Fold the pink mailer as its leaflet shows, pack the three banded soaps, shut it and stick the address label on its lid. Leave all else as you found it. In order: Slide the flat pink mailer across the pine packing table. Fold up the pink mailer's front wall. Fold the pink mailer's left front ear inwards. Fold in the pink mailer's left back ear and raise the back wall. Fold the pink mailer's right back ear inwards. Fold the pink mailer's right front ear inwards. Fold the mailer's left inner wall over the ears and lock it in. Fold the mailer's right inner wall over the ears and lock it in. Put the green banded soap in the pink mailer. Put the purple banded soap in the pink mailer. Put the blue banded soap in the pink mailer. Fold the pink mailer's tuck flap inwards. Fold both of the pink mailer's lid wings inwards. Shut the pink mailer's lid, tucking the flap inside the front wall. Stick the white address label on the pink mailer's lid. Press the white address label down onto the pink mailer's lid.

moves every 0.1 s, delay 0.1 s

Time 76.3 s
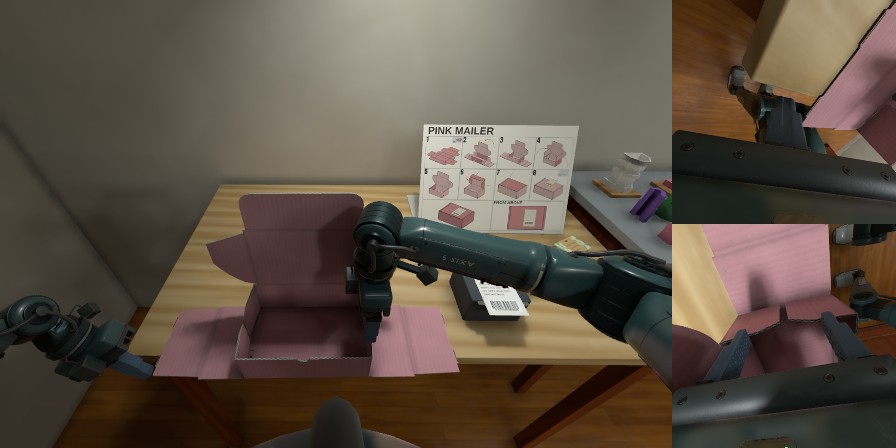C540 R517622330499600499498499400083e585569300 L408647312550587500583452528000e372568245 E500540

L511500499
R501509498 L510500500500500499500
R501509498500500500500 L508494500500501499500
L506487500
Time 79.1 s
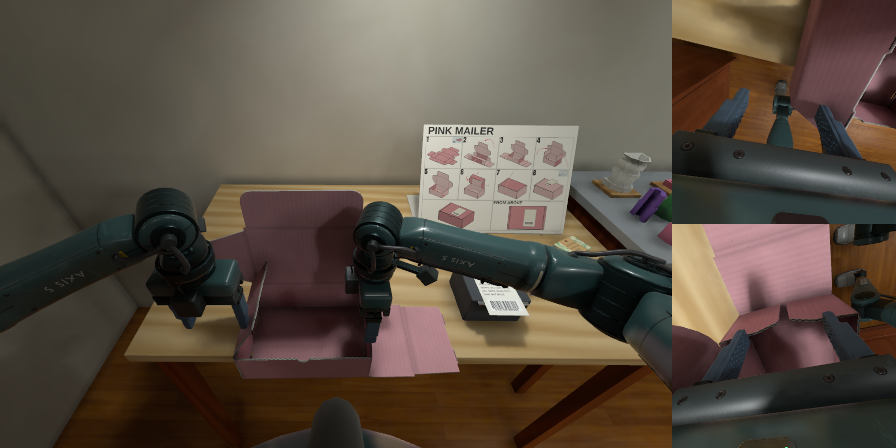C540 R517622330500600500498500400086e585569300 L452609316500600500600500500078e388570280 E500540

L517521500
L515522500
L512520500
L509518500
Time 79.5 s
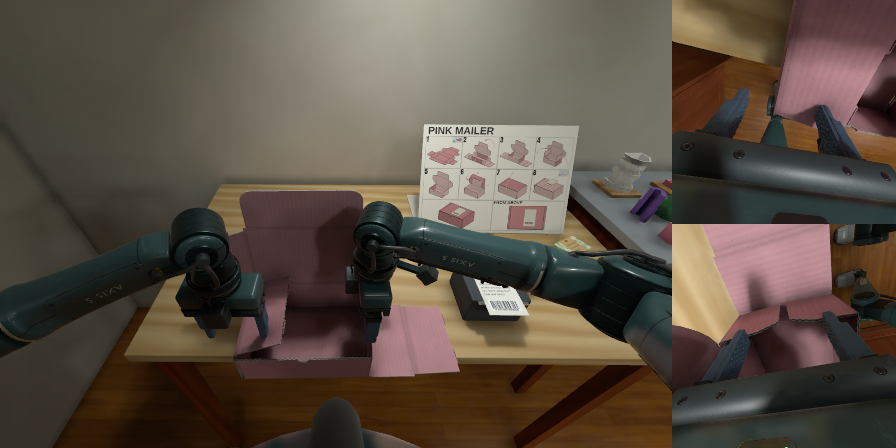C540 R517622330500600500498500400086e585569300 L459617315500600500600500500078e393574282 E500540

L506516501499500500497
L504515501498500500493
L502514500496500500500
L500515500495500500493
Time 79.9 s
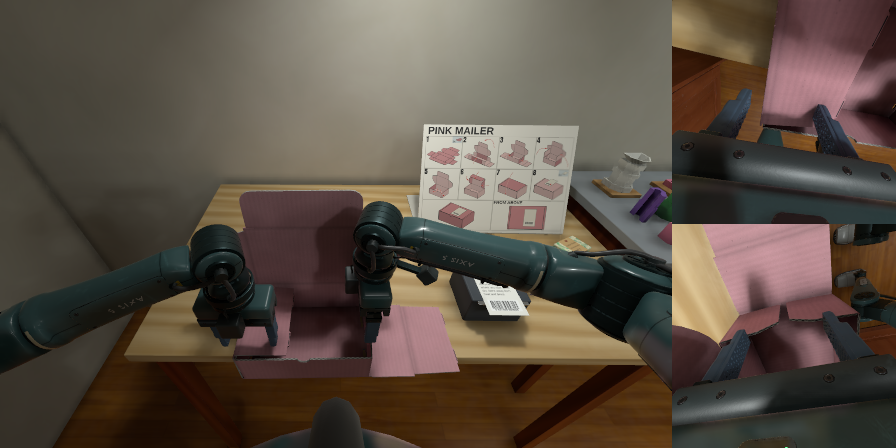C540 R517622330500600500498500400086e585569300 L462624315500600499600500500071e396577283 E500540

L499517501494500500500
L499519501493500500490
R501509498 L498520500493500500500
L497520500494500500490
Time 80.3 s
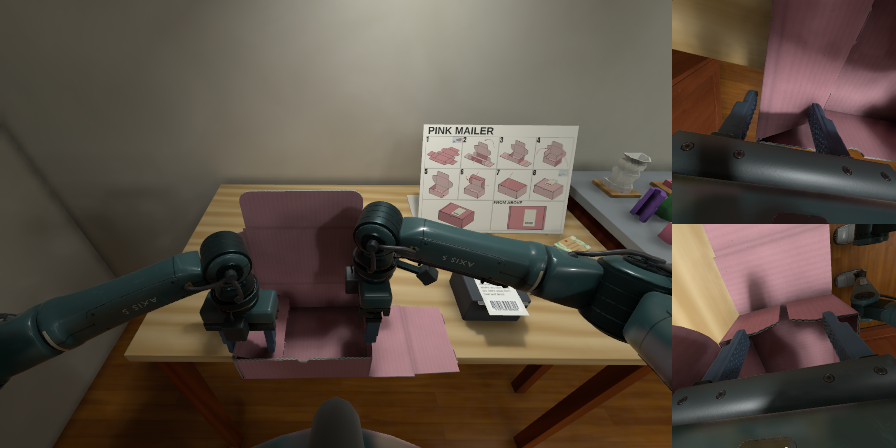C540 R517622330500600500498500400086e585569300 L462630316500600490600500500055e398579283 E500540

L496518500495500500500
L497514501497500500493
L497511501
L498508501499500501492
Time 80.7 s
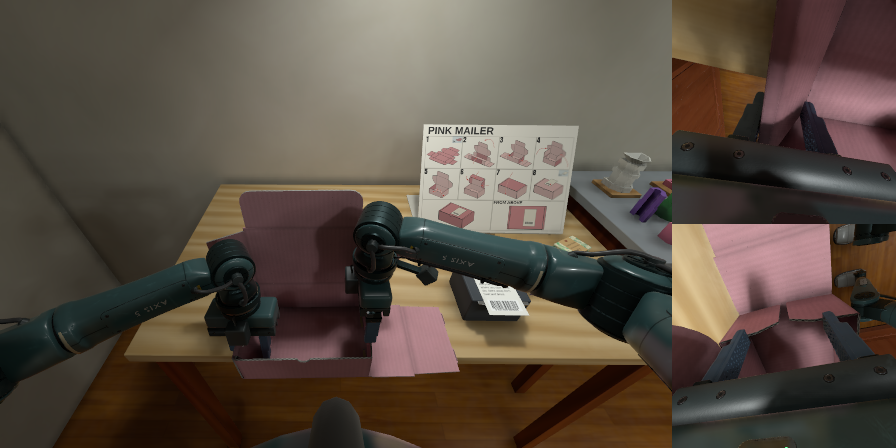C540 R517622330500600500498500400086e585569300 L460637315501599483600499500039e399581282 E500540

L497505501
L498502501500500500490
L497501501
L496500501500500500490
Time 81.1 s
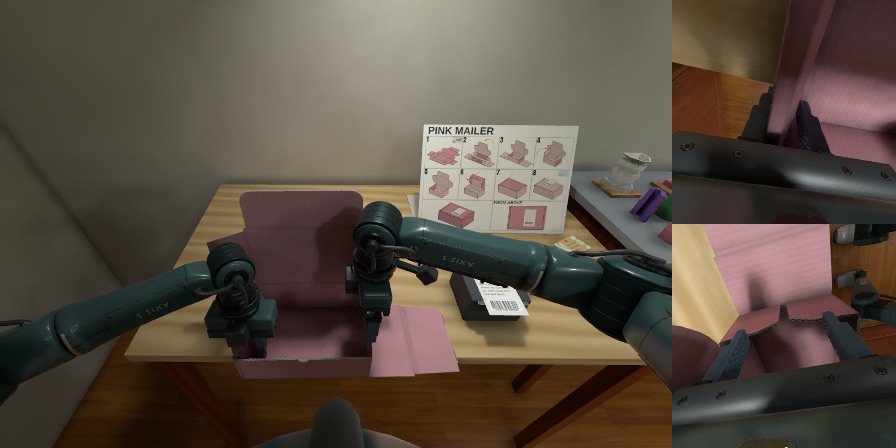C540 R517622330500600500498500400086e585569301 L459639315500598482600500500029e399581282 E500540

L495500501
L494499500500500502490
L494499500500500502490
L494499501500500502490
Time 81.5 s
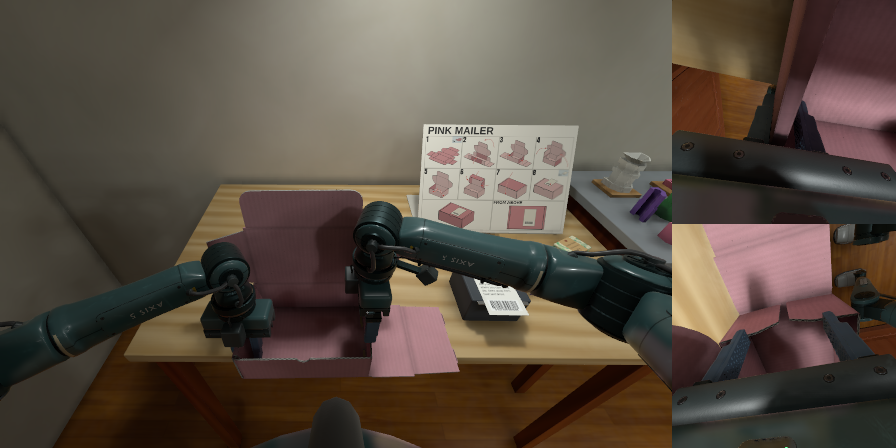C540 R517622330500600500498500400086e585569300 L458639315502598482600498500022e397581281 E500540

L495499501500500502491
L496500501500500502492
L497501501
L498502501
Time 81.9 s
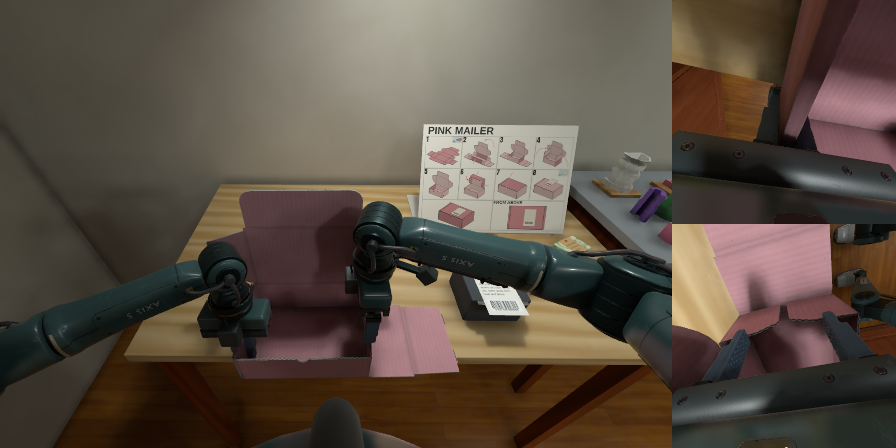C540 R517622330500600500498500400086e585569300 L457638315501598482600499500011e397580281 E500540

L498504501
L498507501500500501497
L498512501
L498517501
L498519500
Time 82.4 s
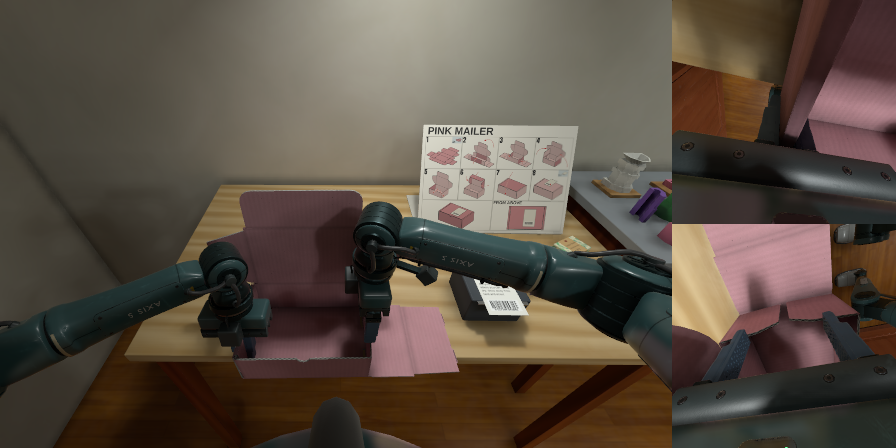C540 R517622330499600501498501400086e585570301 L457639316501598482600500501011e397581281 E500540

L498518500
L499514499
hold
hold
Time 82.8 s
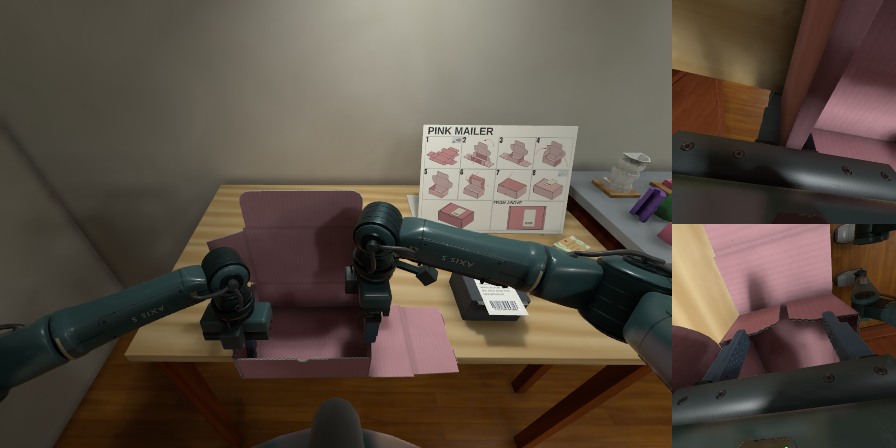C540 R517622330499600500498500400086e585570301 L456642317500599484600500501010e397581281 E500540

R505499497500495500460
R511491497501488502460
R519488498503477506460
R525492497503468508460
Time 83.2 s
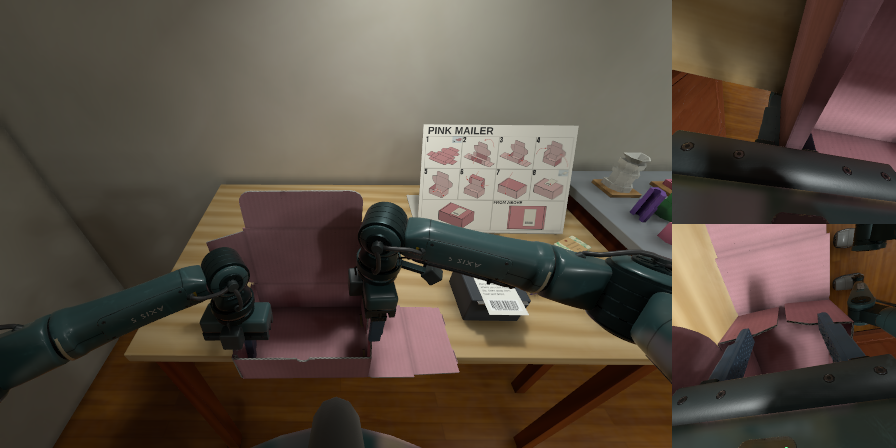C540 R519620329498600501506501400071e588568300 L456642316500599484600500501009e397581281 E500540

R529497496504464509460
R529499495504463510460
R532501494505462511460
R535505492506463511465
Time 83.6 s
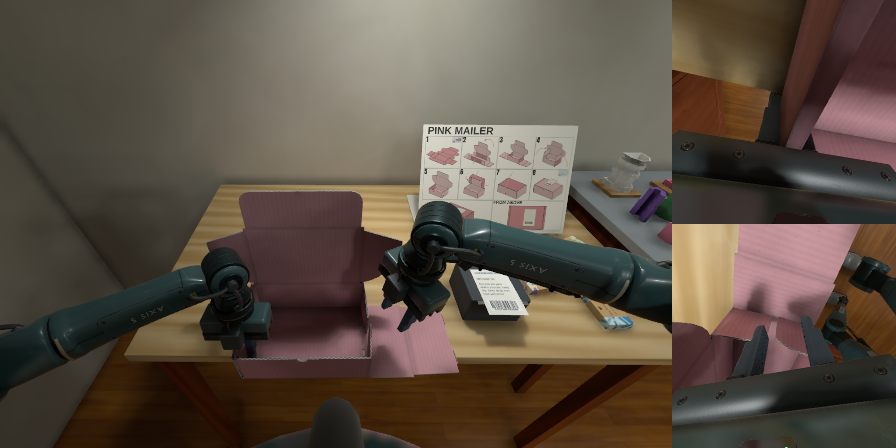C540 R530618327485599503551511415035e604565291 L456642316500599484600500501009e397581281 E500540

R541513489506467513500
R545522486506472514500
R548529484507478514500
R546532484507483513500
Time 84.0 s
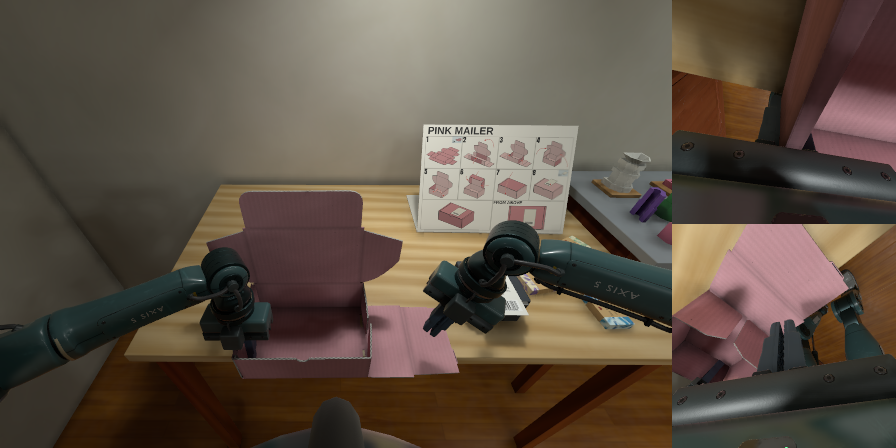C540 R547623322467594501581529449000e621562273 L456642316500599484600500501009e397581281 E500540

R539537486506486512500
R530541489504488510500
R515541493502493506500
R502535498
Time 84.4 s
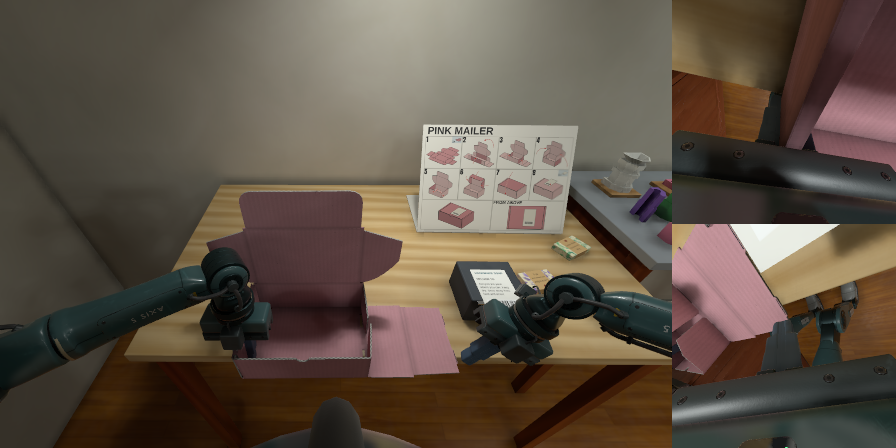C540 R564638315451587500583547470000e628561258 L456642316500599484600500501009e397581281 E500540

R496521500
hold
hold
hold
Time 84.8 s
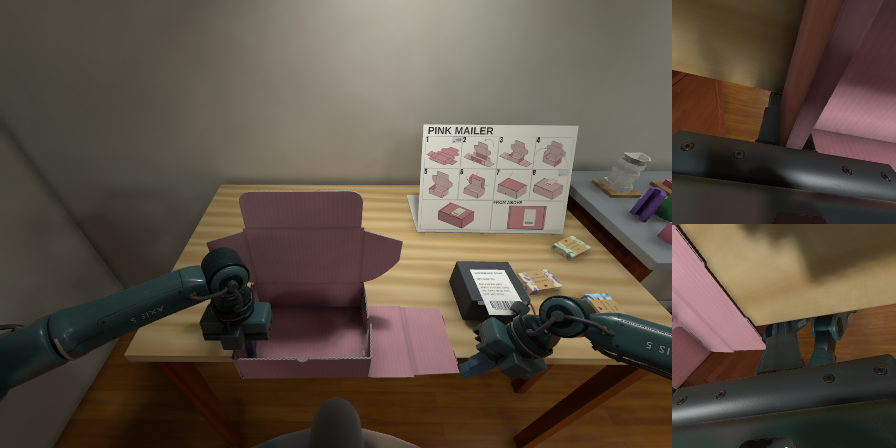C540 R565647315450586500583548472000e627565259 L456642316500599484600500501009e397581281 E500540

hold
hold
hold
R499500500
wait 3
R497501501
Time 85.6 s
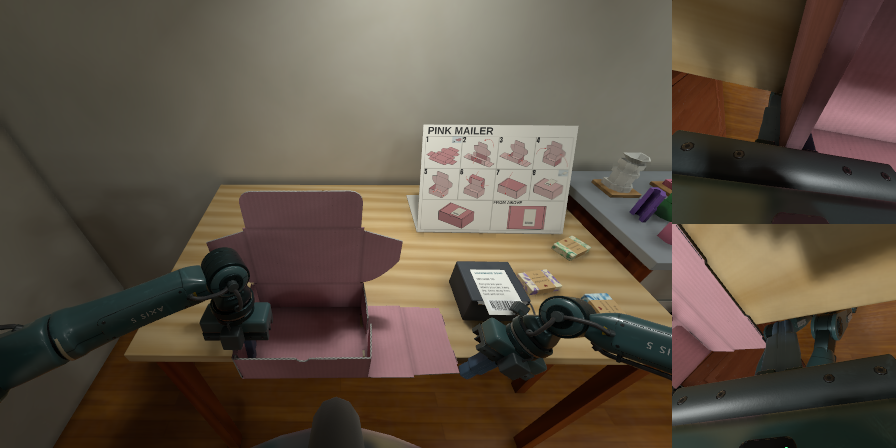C540 R565647314450587500583548472000e627565259 L456642316500599484600500501009e397581281 E500540

R494500501500499500500
R492500502
R493499502500499500500
R494493501500499500500
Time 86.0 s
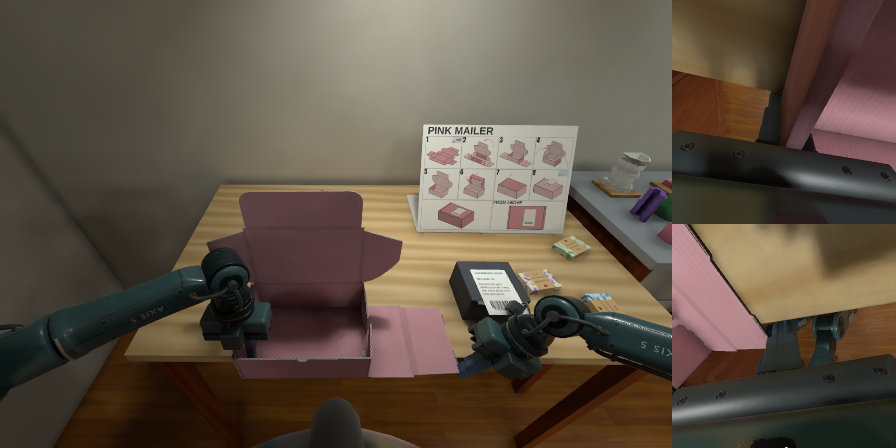C540 R563647315450587500583548473000e626566260 L456642316500599484600500501009e397581281 E500540

R495484500501498500500
R496476501501498500500
R494471501501497499500
R491468501502496498500
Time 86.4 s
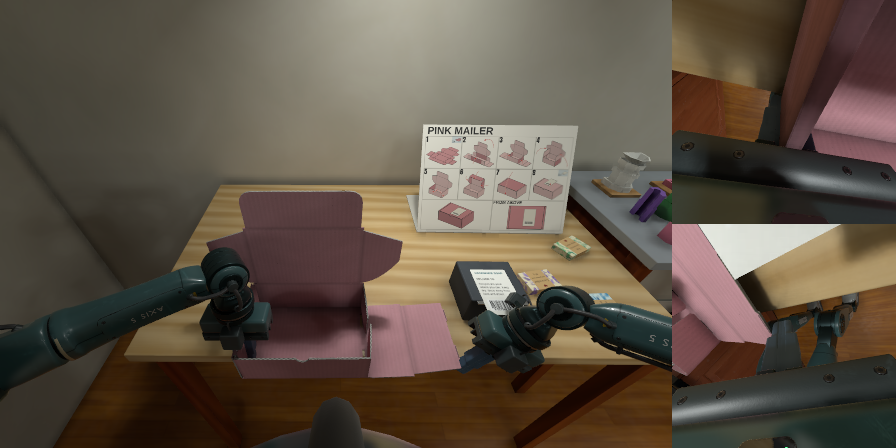C540 R561638314451587499585548477000e628562259 L456642316500599484600500501009e397581281 E500540

R488468501503495497500
R485469501504494495500
R483470501504493493510e497492513
R481472501503493491507
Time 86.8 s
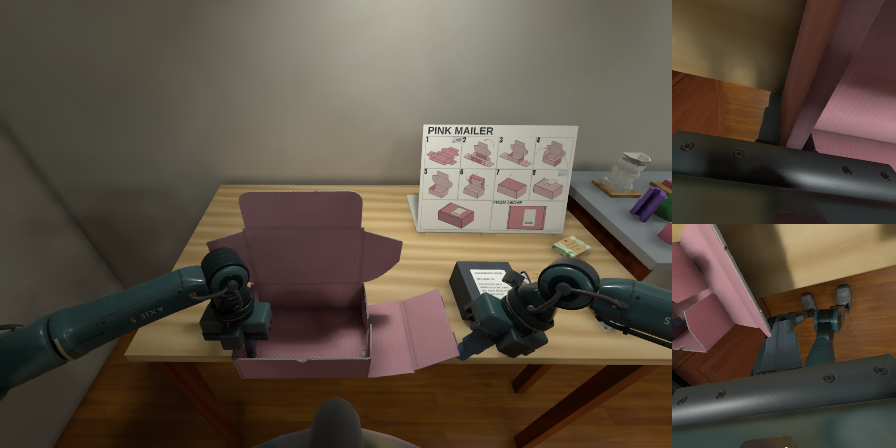C540 R556626314456590500589544485000e628560260 L456642316500599484600500500009e397581281 E500540

R481475501503493490515
R481478501503493488500
R481479502502493487521
R480481503502494487500
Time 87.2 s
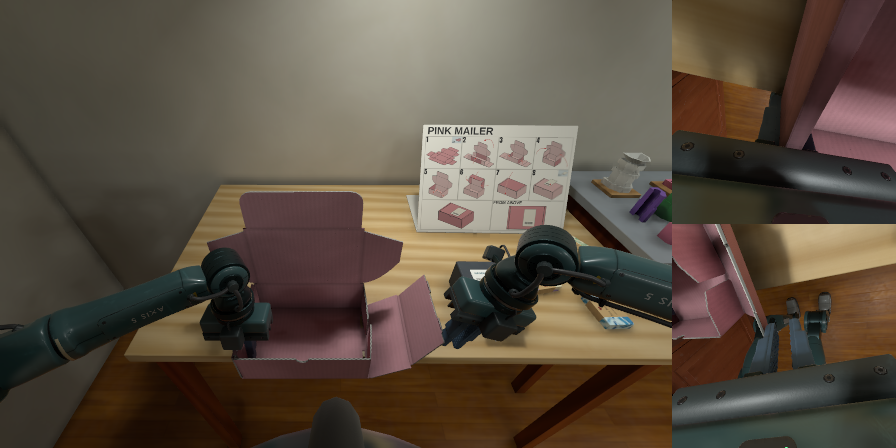C540 R549616314470595500595530495019e625558268 L456642316500599484600501500009e397581281 E500540

R479483504501496487515
R478486506501498487500
R477488507501498488515
R475490508500499489500
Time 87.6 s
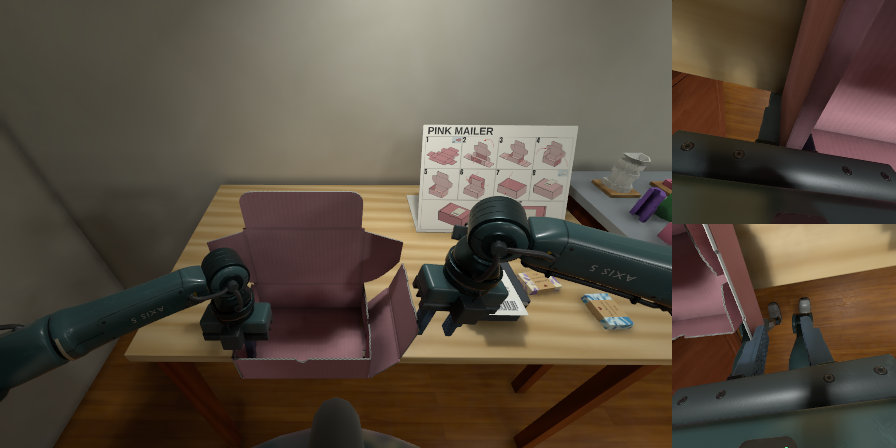C540 R540609316488599500599512500042e615559283 L456642316500599484600500500009e397581281 E500540

R473492509500500490513
R475495507500500493500
R479499504500500496511
R483504502
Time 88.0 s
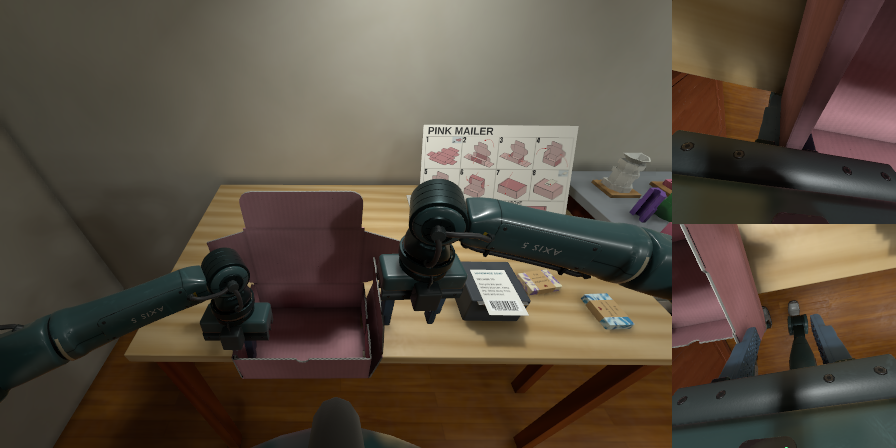C540 R530605318500600500600500501064e601558296 L456642316500599484600500501009e397581281 E500540

R486507502500500500510
R486510501
R484512500
R481516500
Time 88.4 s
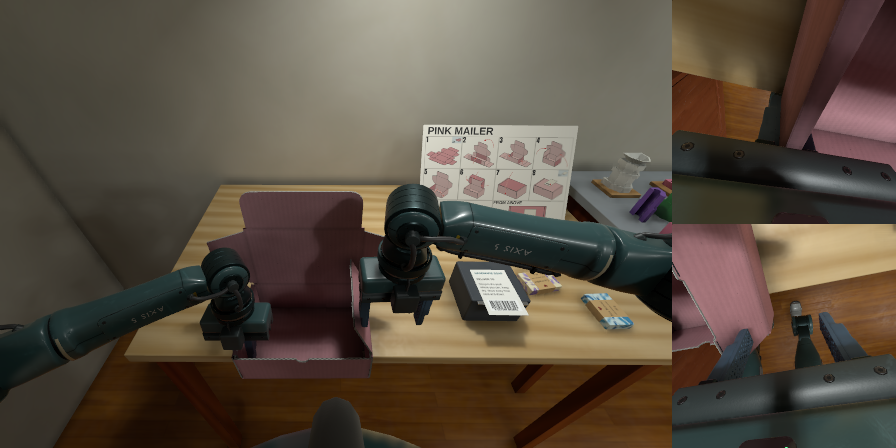C540 R523608319500600500600500501078e595560299 L456642316500599484600500501009e397581281 E500540

R480519500
R482522500
R485523500
R489521501
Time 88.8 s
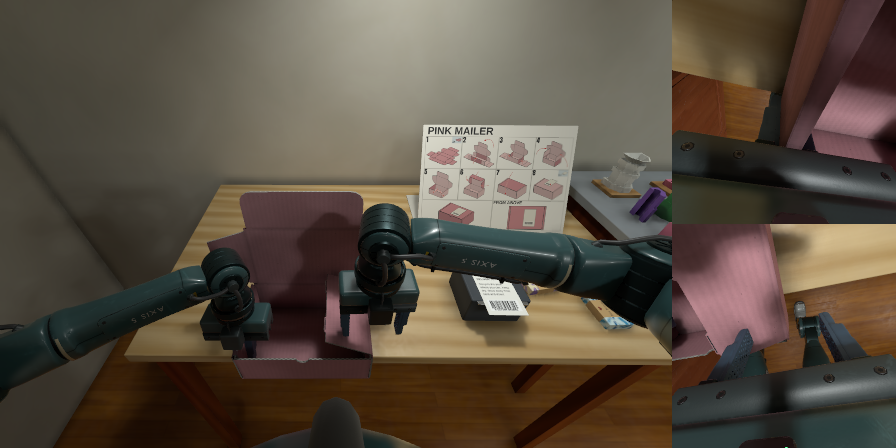C540 R516616318500600500600500501077e589564301 L456642316500599484600500500009e397581281 E500540

R492518501499499500497
R494515501
R495514500498500500493
R498515501496500500500
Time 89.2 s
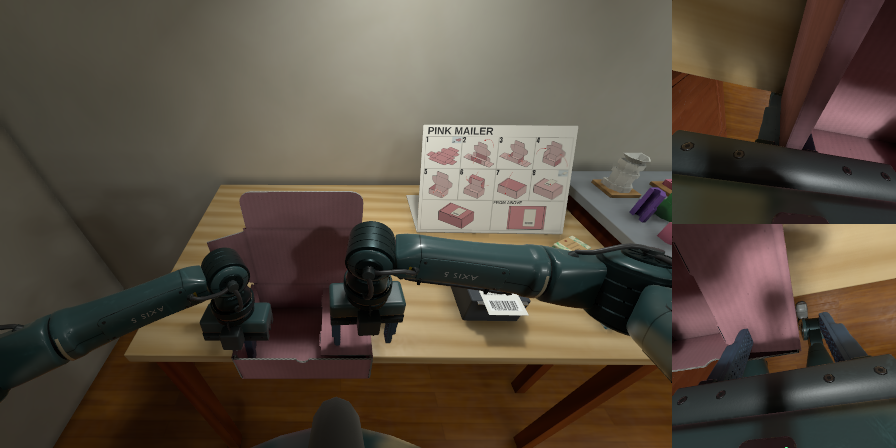C540 R513622318500600499600500501078e585567302 L456642316500599484600500500009e397581281 E500540

R500516501494500500486
R501517501493500500500
R501519501493500500489
R502520501493500499500
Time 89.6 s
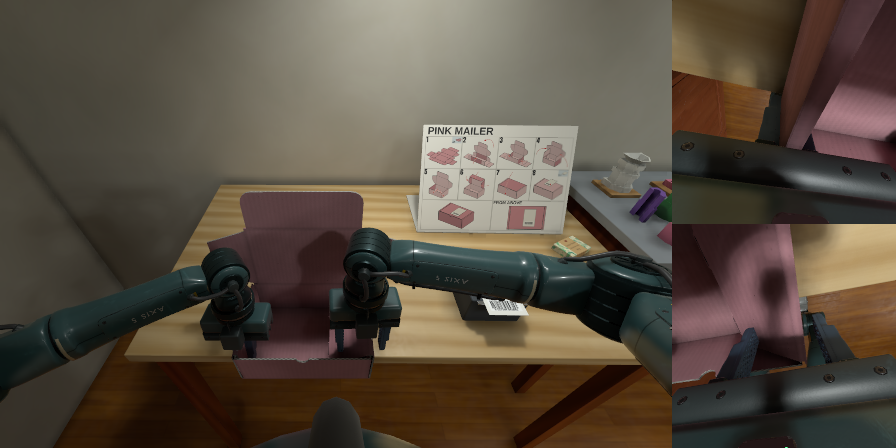C540 R513629318500600491600500501060e584570301 L456642316500599484600500500009e397581281 E500540

R503520501494500499489
R503518501496500499500
R503515501497500500493
R502511501
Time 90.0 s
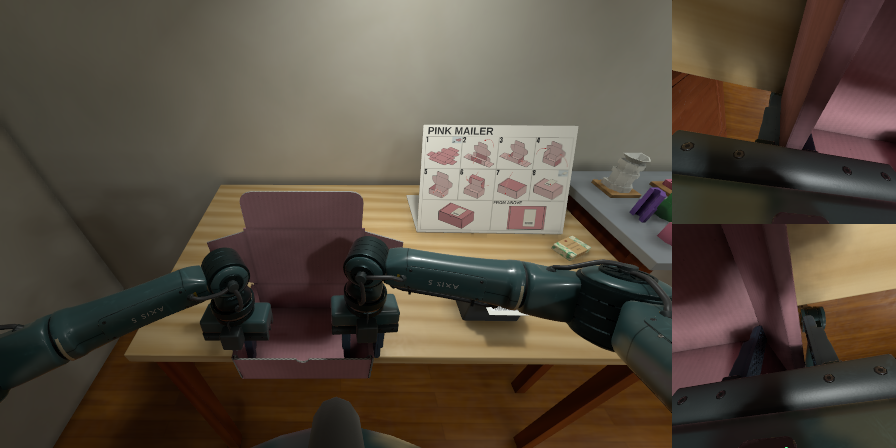C540 R514636318500599484600500502040e582573300 L456642316500599484600500500009e397581281 E500540

R503508501499500500493
R503504501
R505502501500501499492
R506502501
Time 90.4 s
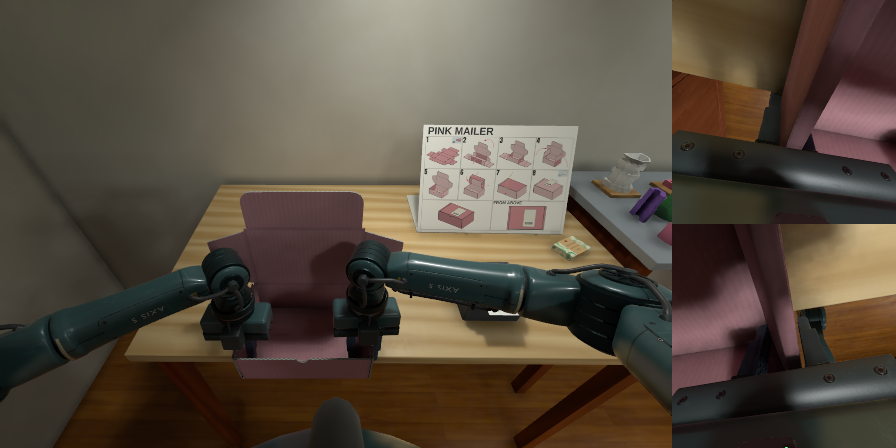C540 R514638318499599483600501502030e583574299 L457642316500599484600500500009e397581281 E500540

R508501501500500498490
R509501502
R509501501500500498490
R509500501500500498490
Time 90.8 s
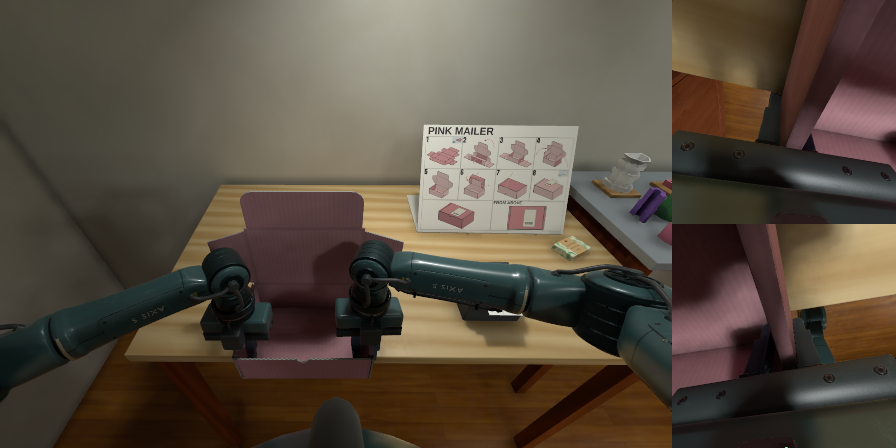C540 R516638318498599483600502501018e584574299 L457642316500599484600500500009e397581281 E500540

R509500501500500497491
R507501501500500497493
R506501501
R506502501
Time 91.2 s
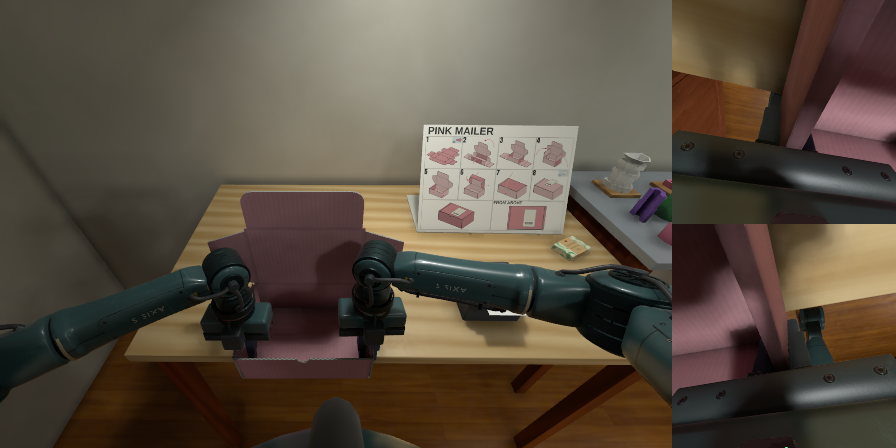C540 R517638318499599483600501501010e585574299 L457642316500599484600500500009e398581281 E500540

R506503501
R506506502
R506509502
R506513501
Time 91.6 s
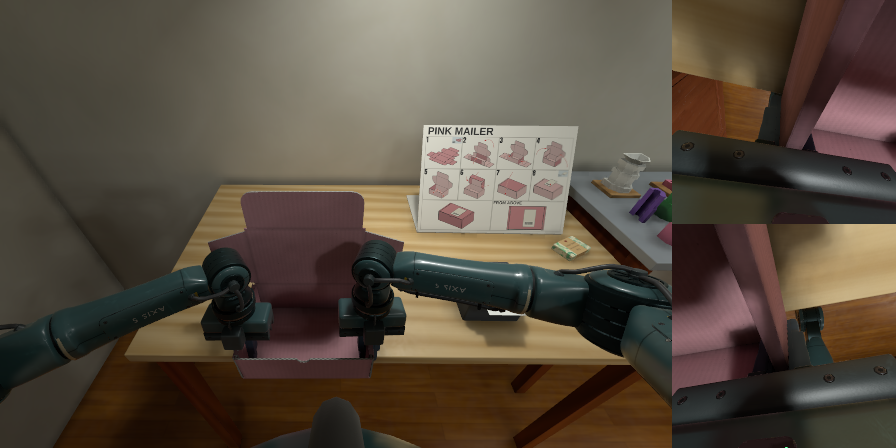C540 R517638318500599483600500501010e585574299 L457642317500599484600500500009e398581281 E500540

R506517501
R506519501
R506517501
R505514500
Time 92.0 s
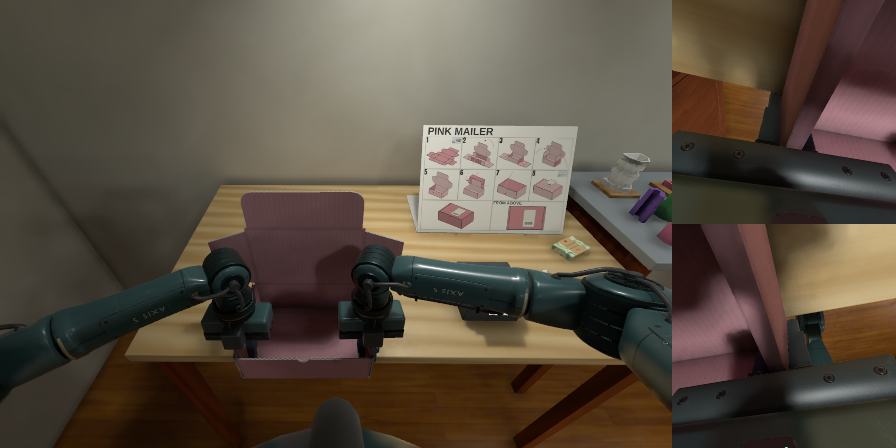C540 R517641319500599484600500501010e584574299 L457642317500599484600500500009e398582281 E500540

hold
hold
R506506500 L498506498
R506501500 L498501498
R508496501 L500496499
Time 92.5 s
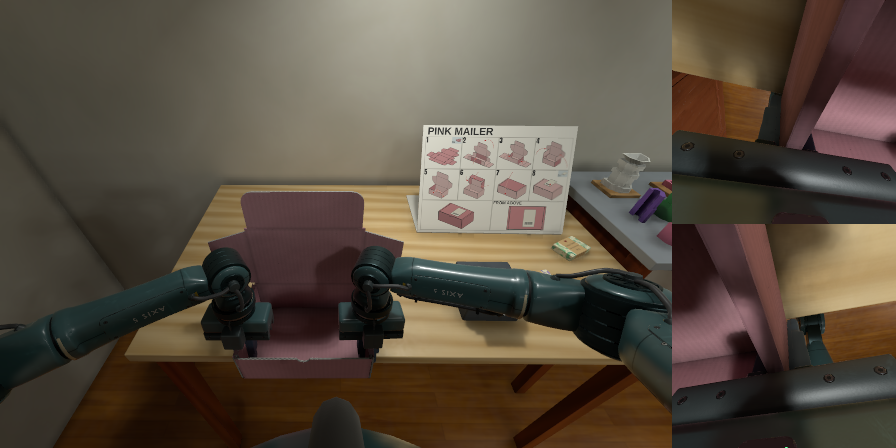C540 R517641319500599484600500501010e584575299 L457642317500599484600500500009e398581281 E500540

R511492504 L503492502
R519493511 L512492510
R528498518 L521496517
R534501523 L528499522
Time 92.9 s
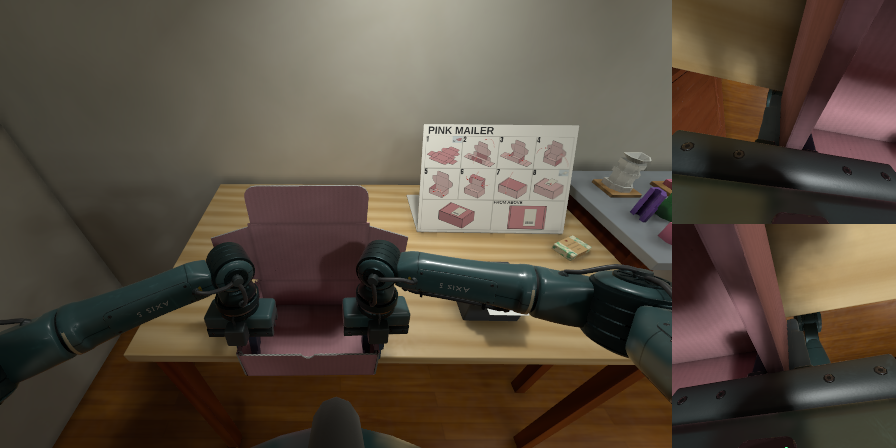C540 R522638321500599483600500501010e588572298 L461639318500598483600500501009e403582285 E500540

R537501526 L531499524e534504519
R538500526 L532499525e536503518
R538500526 L532499525
R537501526 L532500524
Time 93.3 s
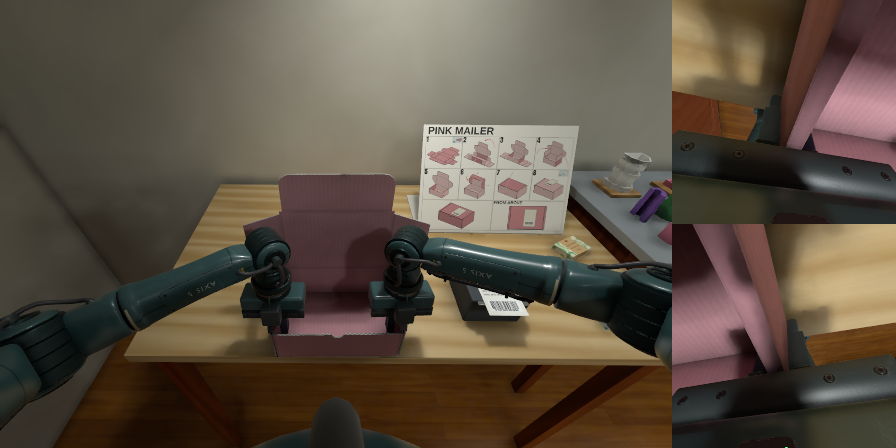C540 R534639329500598483600500501009e593570296 L473640327500598482600501501009e414583291 E500540

R535502524 L529500522
R526505518 L521504517
R517507512500500499526 L512507511501501499527
R509506506 L504505505
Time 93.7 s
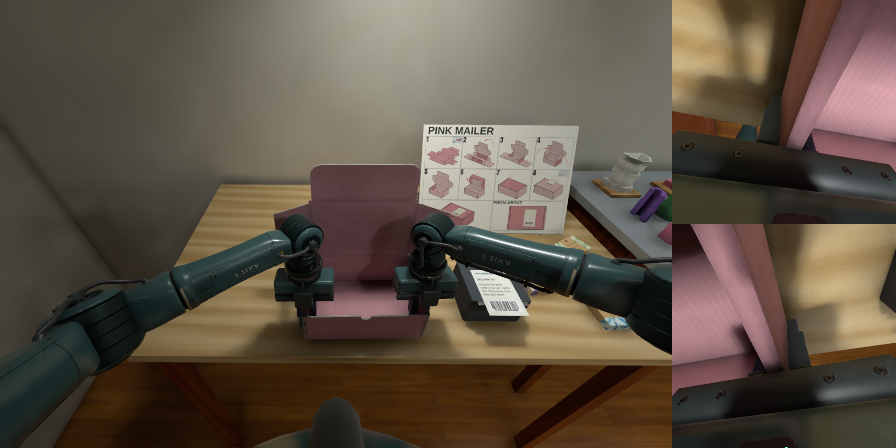C540 R546640338500598483600500501009e596568295 L485640335499598482600501501009e428582297 E500540

L502502502
hold
hold
R501502500
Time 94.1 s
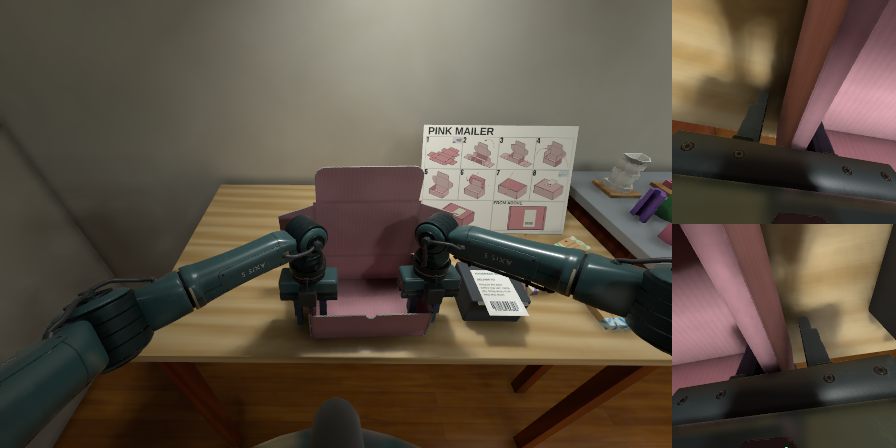C540 R548641340501599483600500501035e596568295 L486642337500599483600500501036e430582298 E500540

R501500500 L500498500
R501489502 L500488502
R501474504 L500474504
R500457506 L500458506
R502449506500503500540 L497450506500498500540
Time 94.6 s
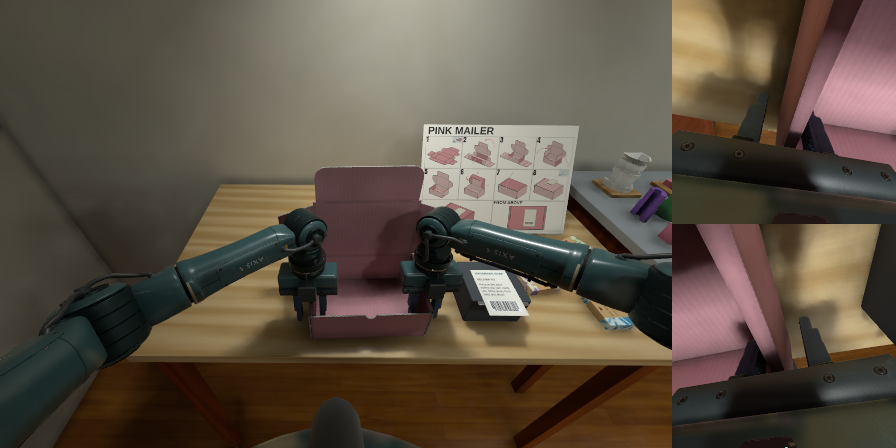C540 R549636340501598483600500501035e597566295 L486637337500599483600500501036e429580299 E500540

R510456502501514499540 L483456506500488501540e481479507
R518470497501526497540 L467469505501476502540e468485499
R523484493501534497540 L455482504502467503540
R525491492501537497540 L452490504502464502540
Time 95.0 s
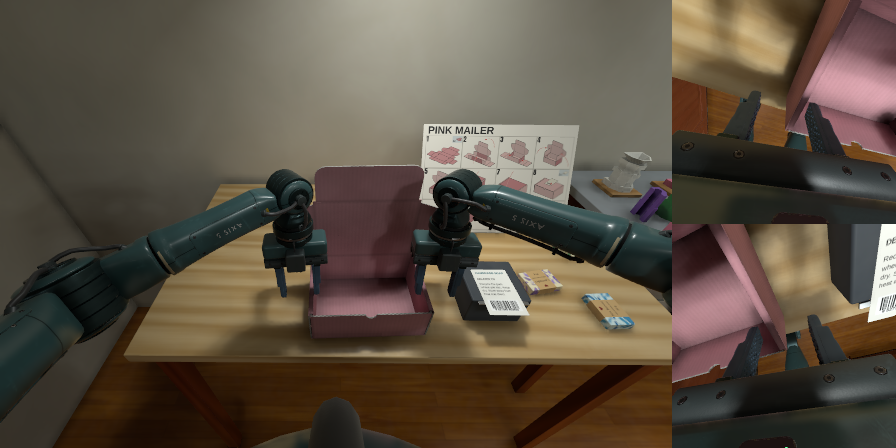C540 R552618341499599484598498482058e602559294 L479619340502599484598501518058e421571301 E500540

R527496490501538496540 L450496503502463502540
R526497491501538496533 L450496503502463502535
R525497491501538497500 L450496503502463503500
R525496490501538497500 L451496503502463503500
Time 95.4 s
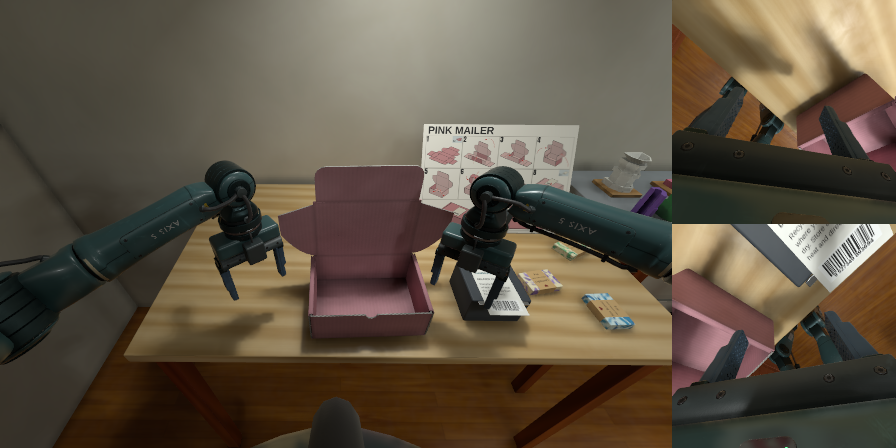C540 R563615337496599487575495434094e612557286 L459615341506599490576502565094e405571293 E500540

R526496490501538496500 L455496503502463503500
R526496491501538496500 L460495504502463503500
R526496491501538496500 L472495506502463503500
R526496491501538496500 L486495508502463503500
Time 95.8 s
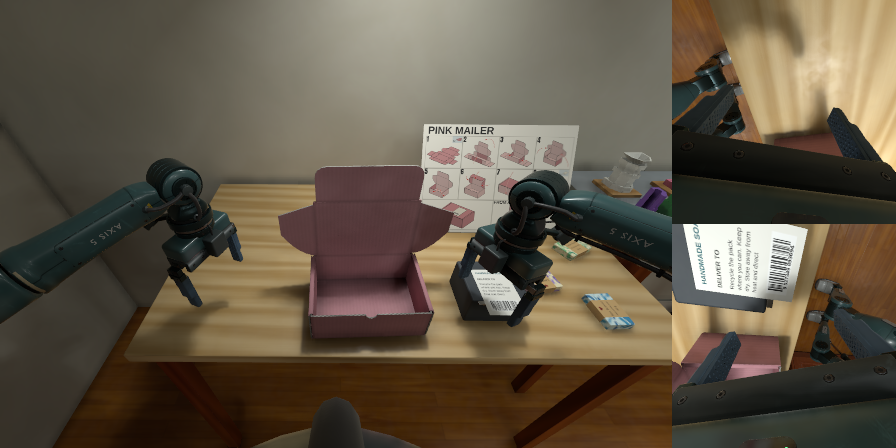C540 R574613333494600492529494404109e620555277 L440613342505600496532502595110e393569285 E500540

R526496491501538497500 L511495509501465503500e513507508
R525497491501538497500 L531495511500469503500
R526497491501538496500 L539497510500475502500
R525496491501537496500 L533497509500482502500e521495519
